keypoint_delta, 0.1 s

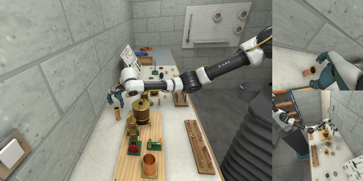R -144 467 621, 0 100 0, -83 0 56, 65, tips 15 7 124, 24 87 126, 6 87 125, -10 40 66, -22 39 60. Base. Camera 592, -3 52 85, 100 6 0

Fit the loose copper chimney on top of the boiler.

R497510506496501503504500498t500500500i500501500m500500500l500500500
